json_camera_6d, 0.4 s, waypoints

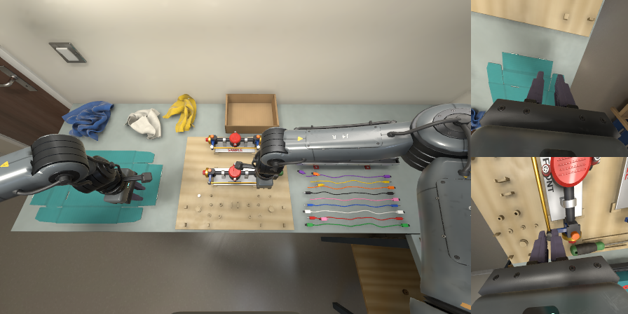R 97 97 685, 0 41 91, 1 -91 41, 12. L -332 124 593, 0 40 91, -1 91 -40, 25. Base. Head 0 66. Camera 764, 0 -41 -91
{"right": {"position": [0.097, 0.097, 0.685], "rotation": [-1.000, -0.008, 0.000, 0.007, -0.913, 0.407], "gripper": 0.012}, "left": {"position": [-0.332, 0.124, 0.593], "rotation": [1.000, 0.005, -0.002, -0.006, 0.915, -0.404], "gripper": 0.025}, "base": [0.000, 0.000, 0.000], "head": [-0.002, 1.152]}

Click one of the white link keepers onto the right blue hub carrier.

{"right": {"position": [0.097, 0.100, 0.691], "rotation": [-1.000, -0.008, 0.000, 0.007, -0.913, 0.407], "gripper": 0.000}, "left": {"position": [-0.332, 0.124, 0.593], "rotation": [1.000, 0.005, -0.002, -0.006, 0.915, -0.404], "gripper": 0.025}, "base": [0.000, 0.000, 0.000], "head": [-0.003, 1.152]}
